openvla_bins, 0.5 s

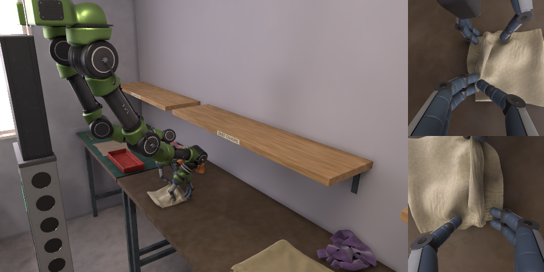R -116 301 1576, -11 91 40, 86 -12 49, 49, tips 0 -34 145, 12 32 147, -12 33 147. L -165 234 1666, 39 92 3, -83 37 -43, 0, tips 0 10 144, 12 -4 145, -12 -5 145. Base. Camera 1607, 0 -94 -33

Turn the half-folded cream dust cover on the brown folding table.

130 124 128 128 128 128 101 128 128 128 128 128 128 128 128 128 128 128 128 128 128 128 0 128 128 128 128 128 128 128 128 128 128 128 128
